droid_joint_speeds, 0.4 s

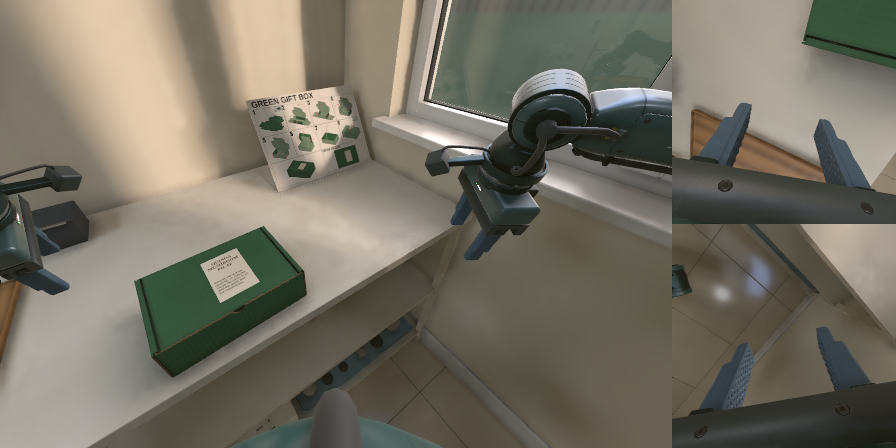R joints 111 54 -98 118 -85 87 -28, 431 -211 199, 21 0 -98, 98 2 21, 60. L joints 126 89 -111 127 -100 97 -17, 371 416 191, 28 22 -94, -74 -58 -35, 60. Torso joints 339. Base. Head 0 39. Camera 115 0 478, 78 0 -63, 0 -100 0

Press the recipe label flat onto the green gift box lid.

done
